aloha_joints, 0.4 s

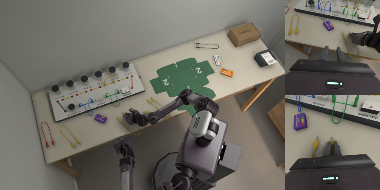R joints 28 33 -68 88 24 -60 -117, 592 -163 875, 74 -20 -64, -26 -97 0, 10. L joints 81 51 -111 114 -13 -28 -88, 533 60 1003, 61 -46 -64, -60 -80 0, 27. Torso joints 837. Base. Camera 189 442 2612, 18 -42 -89, -92 -39 0
[1.414, 0.898, -1.943, 1.998, -0.224, -0.494, -1.541, 0.24, 0.492, 0.570, -1.187, 1.539, 0.412, -1.043, -2.049, 0.09, 0.837, 0.000, 0.000, 0.000]

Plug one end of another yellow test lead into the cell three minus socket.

[1.414, 0.898, -1.943, 1.997, -0.225, -0.494, -1.541, 0.24, 0.495, 0.564, -1.192, 1.533, 0.417, -1.043, -2.050, 0.00, 0.837, 0.000, 0.000, 0.000]
